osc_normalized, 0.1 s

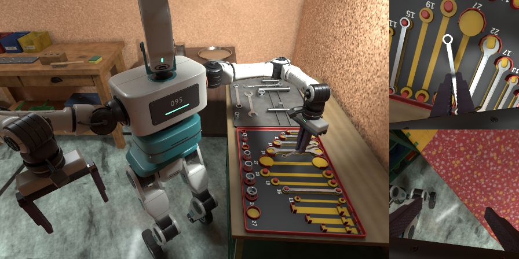R 299 -411 258, 0 0 -100, 0 -100 0, 128. L 441 377 97, -1 0 -100, -97 24 1, 9. Base. Camera 773 -359 787, -64 44 -63, 60 80 -5

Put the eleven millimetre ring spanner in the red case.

[0.000, 0.000, 0.000, 0.000, 0.000, 0.000, -1.00, 0.151, -0.082, -0.003, 0.001, -0.004, -0.114, 1.00, 0.000, 0.000, 0.000]
